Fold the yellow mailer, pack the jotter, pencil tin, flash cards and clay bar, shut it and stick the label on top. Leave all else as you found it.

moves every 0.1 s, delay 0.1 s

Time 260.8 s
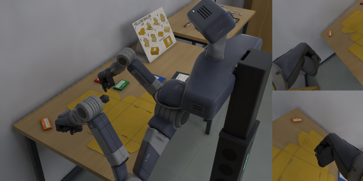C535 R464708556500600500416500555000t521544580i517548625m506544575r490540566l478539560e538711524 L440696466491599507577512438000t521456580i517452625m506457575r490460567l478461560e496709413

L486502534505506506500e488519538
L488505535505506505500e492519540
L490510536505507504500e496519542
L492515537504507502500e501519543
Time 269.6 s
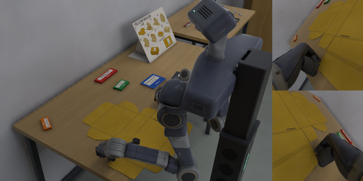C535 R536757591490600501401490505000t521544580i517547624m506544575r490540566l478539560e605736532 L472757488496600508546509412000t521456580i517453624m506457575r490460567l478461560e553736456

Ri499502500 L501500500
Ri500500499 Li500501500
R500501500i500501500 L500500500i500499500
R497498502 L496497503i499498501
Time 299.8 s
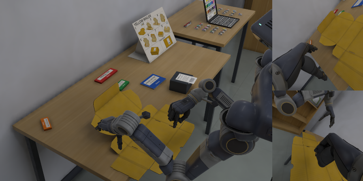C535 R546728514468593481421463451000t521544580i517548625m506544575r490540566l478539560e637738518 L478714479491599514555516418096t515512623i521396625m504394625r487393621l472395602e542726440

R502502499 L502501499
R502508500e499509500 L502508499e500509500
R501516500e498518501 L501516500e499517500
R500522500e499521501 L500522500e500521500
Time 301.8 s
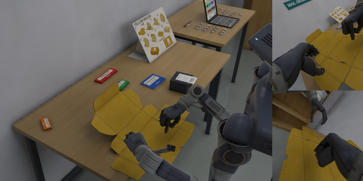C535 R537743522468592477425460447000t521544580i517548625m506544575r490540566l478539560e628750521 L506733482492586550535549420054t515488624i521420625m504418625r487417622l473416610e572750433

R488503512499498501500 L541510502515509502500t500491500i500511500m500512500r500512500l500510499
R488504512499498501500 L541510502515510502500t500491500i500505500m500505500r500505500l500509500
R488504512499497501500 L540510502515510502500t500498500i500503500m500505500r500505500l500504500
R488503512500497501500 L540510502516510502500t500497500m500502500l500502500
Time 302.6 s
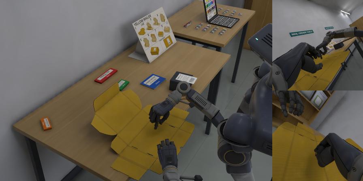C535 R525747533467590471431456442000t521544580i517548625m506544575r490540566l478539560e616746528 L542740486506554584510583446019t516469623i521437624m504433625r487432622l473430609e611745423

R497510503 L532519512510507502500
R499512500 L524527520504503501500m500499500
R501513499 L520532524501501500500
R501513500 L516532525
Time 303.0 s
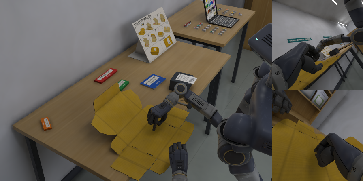C535 R524752534468590471432457441000t521544580i517548625m506544575r490540566l478539560e615746529 L554749493511543590505590457026t515474624i521432625m504433625r487432622l473430609e619741420

R501512500 L505525522
R501511500 L493517518
R500511499 L484508515
R500510499 L481502513
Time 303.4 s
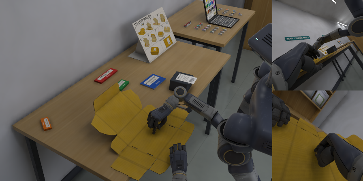C535 R524757534467590471432456441000t521544580i517548625m506544575r490540566l478539560e616747528 L555759503511543590505590456026t515474624i521432625m504432625r487432622l473430609e616742419

R501508499 L488500507
R501508499 L496500502500500500500
hold
hold
hold
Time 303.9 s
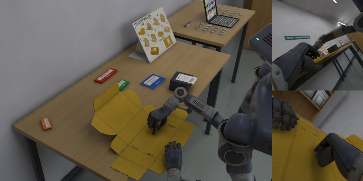C535 R524758534466590471432455441000t521544580i517549625m506544575r490540566l478539560e617747528 L550759505511543590505590456026t515474624i521432625m504432625r487432622l473430609e610745421

Ri500498499
R500508499 L499500500
hold
Ri500497499
Ri500496499
Ri500495498
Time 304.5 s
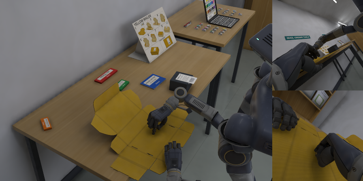C535 R524757534466589471433455441000t521544580i517549625m506544575r490540566l478539560e617747528 L550759505511543590505590456026t515474624i521432625m504432625r487432622l473430609e610745421

Ri500497499 L500499500
L500495500
Ri500496499 L499491500
Ri500497499 L499489500498501499500
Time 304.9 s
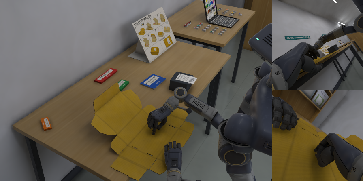C535 R524757534466589471433455441000t521544580i517548625m506544575r490540566l478539560e617747528 L550758505511543590505590456026t515474624i521432625m504432625r487432622l473430609e610745421

L500488500497501499500
L499487501497501499500t499499500
L498486502497501498500
L496484503496502497500t499497500
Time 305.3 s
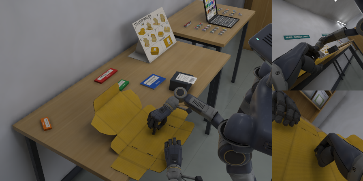C535 R524758534466589471433455441000t521544580i517548625m506544575r490540566l478539560e617747528 L550754506513546588505588453029t515476624i521432625m504432625r487432622l473430609e610745420

L493481505495502497500t499495500
L490481506494502497500t499494500
L488483508494501497500t499493499
L487485509495500497500t499492499
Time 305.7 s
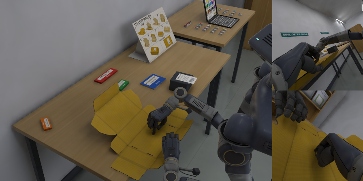C535 R524757534466589471433455441000t521544580i517548625m506544575r490540566l478539560e617747528 L547747507518551584508584447030t515478625i521432625m504432625r487432622l473430609e606746421

L486487510495499498500t499491498
L484489511494498499500t499490498
Ri500496499 L483492512494498499500t499489498
L483495512495497499500t499488498
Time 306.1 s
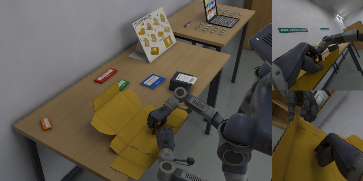C535 R524758534466589471432455441000t521544580i517549625m506544575r490540566l478539560e617747528 L540741512519558579512578439030t515478625i521432625m504432625r487432622l473430609e596749424

L483499511495497499500t499488498
Ri501495498 L483502511495497500500t498489498
Ri501494498 L484504511495497500500
L489504507497497500500
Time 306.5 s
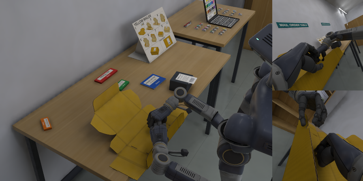C535 R524758535466589471432455441000t521544580i517550625m506544575r490540566l478539560e617747528 L534741516518563575516574434025t517472625i521432625m504432625r487432622l473430609e590750425

L497502501t496495498
Ri501493498 L510500493503502501500t495497498
L521499486507504502500t495499499
L526503482509504502500t496501500
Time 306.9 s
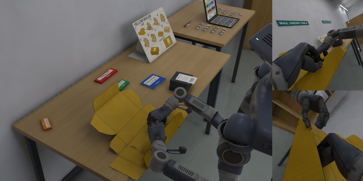C535 R524758535466589471432455441000t521544580i517549625m506544575r490540566l478539560e617747528 L533741516517564575516573434020t516467623i521432625m504432625r487432622l473430609e590750426

Ri501493497 L525506481508504502500t497503501
R502508498 L520497479506503501500t498504501
Ri501492497 L513486476503502501500t499504501
Ri501494498 L501481469t500504500
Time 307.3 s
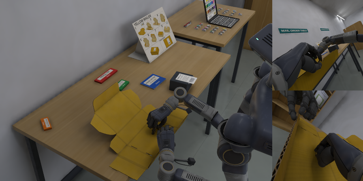C535 R524757535466589471432455441000t521544580i517549625m506544575r490540566l478539560e617747528 L544740509520555581511581442022t513469623i521432625m504432625r487432622l473430609e601748422

L492482465t502503500
Ri501491497 L492490476
hold
hold
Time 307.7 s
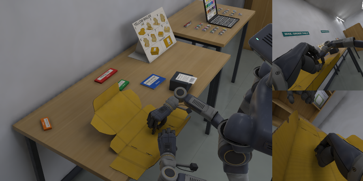C535 R524758534466589471432455441000t521544580i517548625m506544575r490540566l478539560e617747528 L542733496519555581510581443026t514473624i521432625m504432625r487432622l473430609e603748424

L501500500
Ri501494498 L500500498500499499500
L493502488497495496500
L486504477494490493500
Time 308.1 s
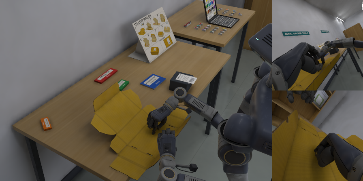C535 R524758534466589471432455441000t521544580i517547624m506544575r490540566l478539560e617747528 L542733495520555581511581443026t514473624i521432625m504432625r487432622l473430609e603748424

L484505471492487491500
L483505471492487491500
L483505472492488491500
L483505472492488491500
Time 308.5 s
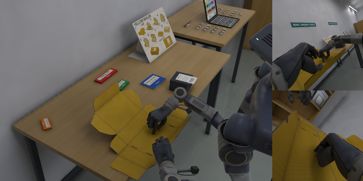C535 R524757534466589471432455441000t521544580i517547624m506544575r490540566l478539560e617747528 L535735484513561578531572438026t514473624i521432625m504432625r487432622l473430609e606747426

L483506475493489491500
L484510482494490493500
Ri501495498 L485519497496494496500
L487526510
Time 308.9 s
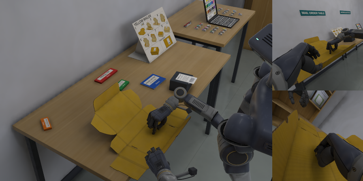C535 R524757534466589471432455441000t521544580i517547624m506544575r490540566l478539560e617747528 L527739473508568573551560438026t514473624i521432625m504432625r487432622l473430609e604747428

Ri500496498 L489525514
L491520513
L495511507
hold
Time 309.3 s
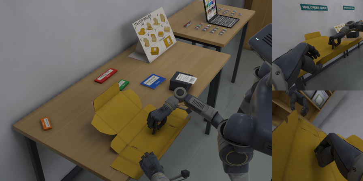C535 R524758534466590471432455441000t521544580i517546624m506544575r490540566l478539560e617747528 L522749478508568573553559438026t514473624i521432625m504432625r487432622l473430609e603748427

Ri500497499
hold
L500499501
Ri500497499 L496496504499500499500
L492493507497500498500
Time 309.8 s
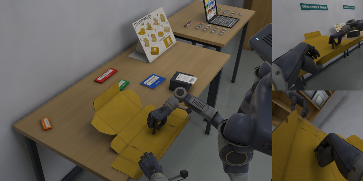C535 R524757534466589471432455441000t521544580i517547624m506544575r490540566l478539560e617747528 L521750478508569572553559438026t514473624i521432625m504432625r487432622l473430609e603748427

Ri500497499 L489492508496499497500
L489493508496499497500t501500500
Ri500498499 L489494509495499496500t501500501
L489494511495499496500
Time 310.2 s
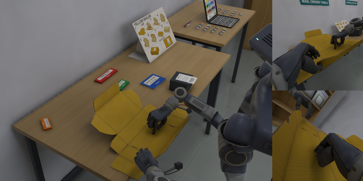C535 R524757534466589471432455441000t521544580i517547624m506544575r490540566l478539560e617747528 L517747482511572568556552435027t515475624i521432625m504432625r487432622l473430609e596749427

Ri500498499 L488494513494499495500
Ri500499499 L489495517492499493500t500497500
L491494522491498492500
L495494525490498491500
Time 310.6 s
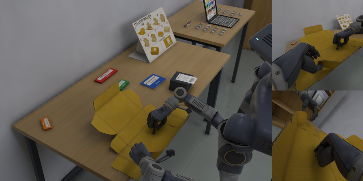C535 R524758534466590471432455441000t521544580i517546624m506544575r490540566l478539560e617747528 L512745488518578560561539431028t516475625i521432625m504432625r487432622l473430609e586751429

L500495525489498491500t499497499
Ri500501500 L505496525489498491500
L511497524490498492500t500497499
Ri499502500 L515499522492498492500
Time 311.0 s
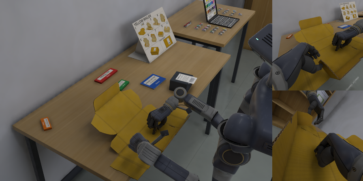C535 R524758534466590471432456441000t521544580i517546624m506544575r490540566l478539560e617747528 L513743499528584547567518428026t514474624i521432625m504432625r487432622l473430609e575750432

L518501518493498493500
Ri499503500 L520503514494498494500
Ri499503501 L523506510495498495500
Ri499504501 L524509506495498495500t501500500
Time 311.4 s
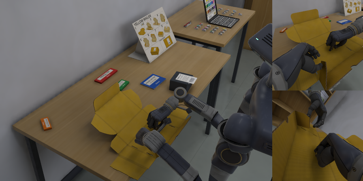C535 R524758534466590471432456441000t521544580i517547624m506544575r490540566l478539560e617747528 L521744506535585540571504430024t514472624i521432625m504432625r487432622l473430609e572750434

Ri499504501 L522511502495499495500
Ri499504501 L520512500495499495500
Ri499505501 L512507499497499497500t501502501
Ri499506501 L502501499
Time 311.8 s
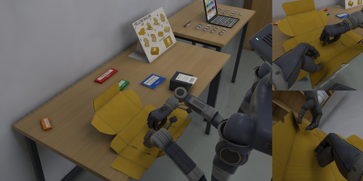C535 R524758535466590471432456441000t521544580i517548624m506544575r490540566l478539560e617747528 L530749507540585534572493431024t515471624i521432625m504432625r487432622l473430609e576750432

L487493499503501503500t501503501
Ri498507501 L474487498506502506500
L469487492508503507500
Ri498507502 L470489485508503508500
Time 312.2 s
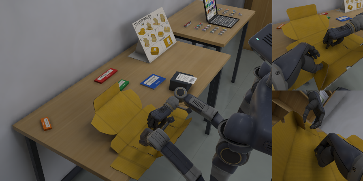C535 R524758535466590471432456441000t521544580i517548625m506544575r490540566l478539560e617747528 L523745506536585538571501430026t516474625i521432625m504432625r487432622l473430609e574750433

Ri498508502 L475486476508502508500t499500499
Ri498507501 L483481471508501507500
Ri499505501 L495471472
Ri499506501 L505465477501500501500
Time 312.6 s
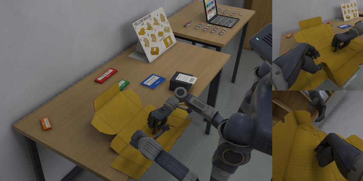C535 R524758535466590471432456441000t521544580i517549625m506544575r490540566l478539560e617747528 L513738496528584547568517429026t515474624i521432625m504432625r487432622l473430609e571750433

L506476487
Ri498507501 L503492496500501500500
Ri498508502
hold
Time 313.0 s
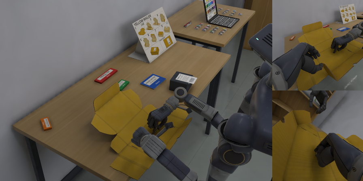C535 R524758535466590471432456441000t521544580i517549625m506544575r490540566l478539560e617747528 L515729491528584547568518429026t515474624i521432625m504432625r487432622l473430609e567749434

L498501501500500501500t500506500i500495500m500494500r500494500l500494500
Ri499507501 L490502503501504507500t500513500i500487500m500487500r500488500l500487500
Ri499506501 L482503506503508513500r500488500
L478504507503509515500r500493500
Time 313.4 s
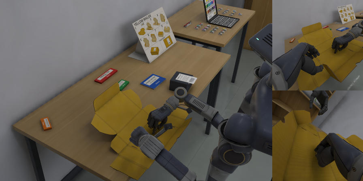C535 R524758535466590471432456441000t521544580i517550625m506544575r490540566l478539560e617747528 L512730492524585547563524426043t515482624i521424625m504424625r487424622l472421610e566749434

Ri498507501 L477504506503509516500
L478503506503510516500
L478503507503510516500
Ri498508502 L478504507503509516500
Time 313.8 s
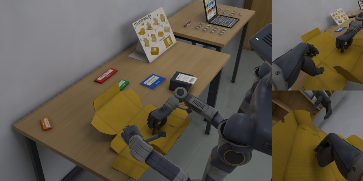C535 R524758535466590471432456441000t521544580i517549625m506544575r490540566l478539560e617747528 L502732495510587548543540419052t515487624i521419625m504419625r487419622l472417609e562748435

L478505506503509516500
Ri498508501 L478505506503509516500
Ri499505500 L478504506504509516500
Ri499504500 L478504506503510516500
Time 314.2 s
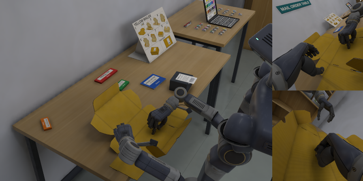C535 R524758535466590471432456441000t521544580i517552626m506544575r490540566l478539560e617747528 L491734498496586552520551416052t515487624i521419625m504419625r487419622l472417609e557746436

Ri499505501 L477504506503510517500
L478505507503509517500
L479505507503509516500
Ri499505501 L479505506503509516500
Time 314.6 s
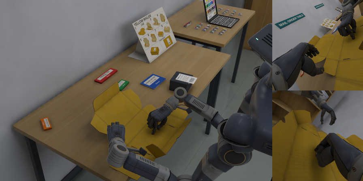C535 R524758535466590471432456441000t521544580i517551625m506544575r490540566l478539560e617747528 L480736501483581557494557418052t515487624i521419625m504419625r487419622l472417609e551743437

L480508506503509515500
Ri499504500 L487520508
L495532510500501503500
L501534511
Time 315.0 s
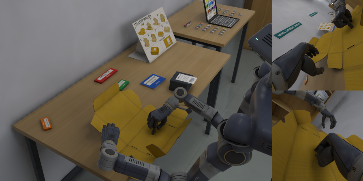C535 R524758535466590471432456441000t521544580i517551625m506544575r490540566l478539560e617747528 L473742505476575561476557421052t515487624i521419625m504419625r487419622l472417609e545740438

L503527510
Ri499504500 L502514506500500500500
hold
L500500500
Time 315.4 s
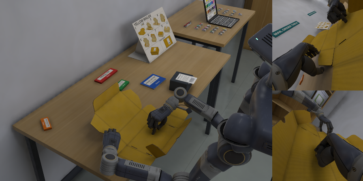C535 R524758535466590471432456441000t521544580i517550625m506544575r490540566l478539560e617747528 L473752508476575561476556421052t515487624i521419625m504419625r487419622l472417609e548742439

hold
L501500501
L505500506
L508499511
L509496510
L508493505500501499500
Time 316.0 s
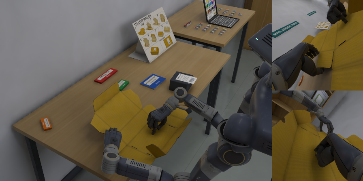C535 R524758535466590471432456441000t521544580i517550625m506544575r490540566l478539560e617747528 L475752511476575561476556421053t515487624i521419625m504419625r487419622l472417609e549742439

L508490502500502498500t501497501
L509487500500502497500
L510487499500502497500t503494501
L510488499500502497500t503493500
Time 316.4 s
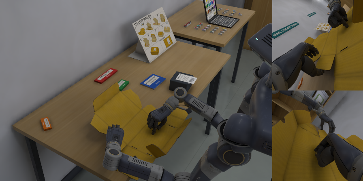C535 R524758534466590471432456441000t521544580i517550625m506544575r490540566l478539560e617747528 L478748511479576561476557421056t513491624i521419625m504419625r487419622l472417609e549742439

L512488499500502497500t503494500
L514488500500503497500t503495500
L518488502500503497500
L521488505
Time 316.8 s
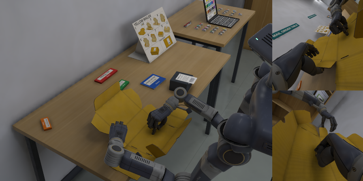C535 R524758535466590471432456441000t521544580i517550625m506544575r490540566l478539560e617747528 L483742511484577562475558422050t515485624i521419625m504419625r487419622l472417609e550742439

L521490510t502500500
L519491515
L516494519501500500500
L514497522t501500500
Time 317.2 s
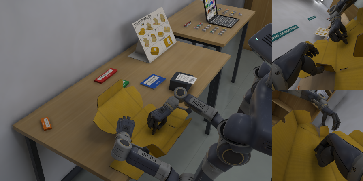C535 R524758535466590471432456441000t521544580i517551625m506544575r490540566l478539560e617747528 L492738515486577562475558422050t516485625i521419625m504419625r487419622l472417609e554744439

L510502523
L507506523
L504509523t499500500
L501512522
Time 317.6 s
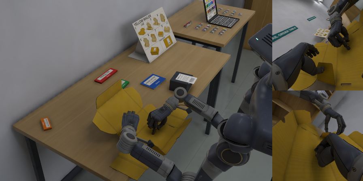C535 R524758535466590471432456441000t521544580i517551625m506544575r490540566l478539560e617747528 L497739527486577563475558423051t516486625i521419625m504419625r487419622l472417609e555744442

L498516519
L497517516
L498511509
L500502501
